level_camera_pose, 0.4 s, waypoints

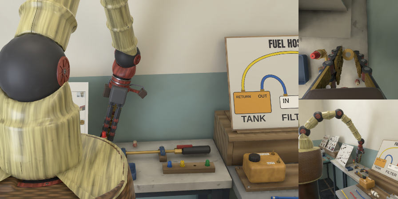R -145 675 1435, -26 96 -1, -7 -1 100, 27. Camera 748, 0 36 93, 100 1 0
R464669609474596499493499600027

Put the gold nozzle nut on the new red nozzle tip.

R464642601479597488450499587001
